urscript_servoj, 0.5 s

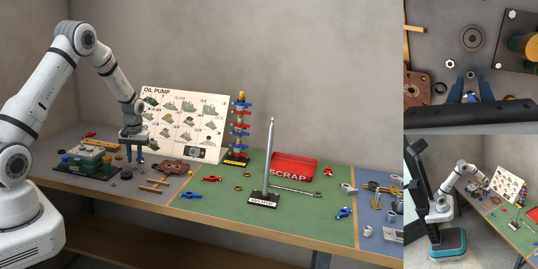R joints -22 40 102 1 38 -21, 564 207 842, 0 1 -100, -68 73 1, 28. Torso joints 483. Base. Camera -112 -967 1459, 62 70 -35, 76 -65 3
servoj([-0.3876, 0.7025, 1.7766, 0.0121, 0.6622, -0.3708])
rq_move(191)
set_torso([0.483])
set_base([0.000, 0.000, 0.0000])

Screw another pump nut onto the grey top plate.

servoj([-0.3868, 0.7548, 1.7736, 0.0129, 0.6134, -0.3814])
